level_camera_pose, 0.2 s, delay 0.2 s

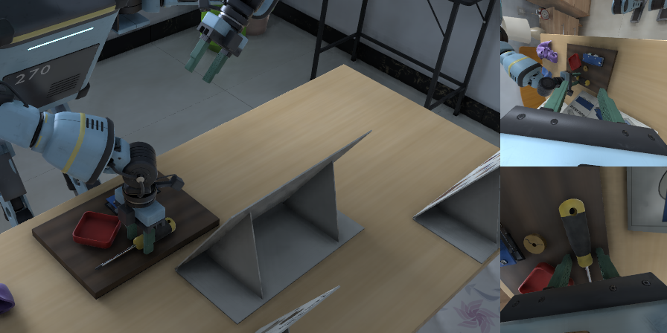R -150 1078 1056, -1 100 -1, 70 0 -72, 46. L -46 815 1332, -48 74 -47, 60 67 44, 55. Base. Camera 1895, 5 63 78, 100 -8 0
R463770514499600499570500428046 L488704583452574453560567544055 B500500500

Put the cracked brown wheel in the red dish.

R463766514
